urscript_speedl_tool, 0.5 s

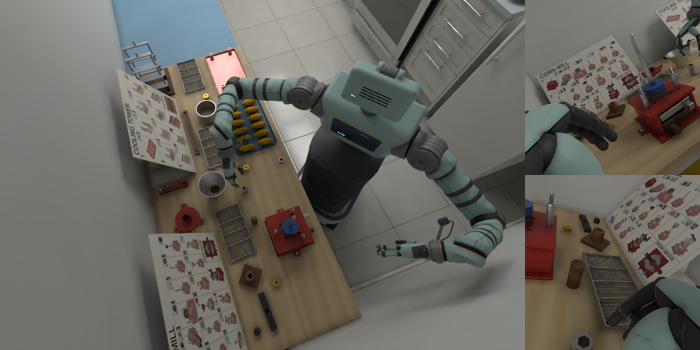R -117 957 385, 40 91 -12, -30 0 -95, 28, tips 12 11 105, 12 68 105, 5 36 62. L 376 865 117, -32 91 27, 93 24 28, 63, tips 12 -2 105, 18 -77 106, 3 -77 105. Base. Camera 1047, -3 92 39, 100 3 0

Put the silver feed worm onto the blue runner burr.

speedl(in_tool([-0.011, 0.030, 0.072, -0.07, 0.00, 0.15]), a=5) # right
rq_move(165) # right
set_thumb([0.000, 0.000, 0.000]) # right
set_index([0.000, 0.000, 0.000]) # right
set_middle([0.000, 0.000, 0.000]) # right
speedl(in_tool([0.000, 0.000, 0.000, 0.00, 0.00, 0.00]), a=5) # left
rq_move(55) # left
set_thumb([0.000, 0.000, 0.000]) # left
set_index([0.000, 0.000, 0.000]) # left
set_middle([0.000, 0.000, 0.000]) # left
set_base([0.000, 0.000, 0.000])
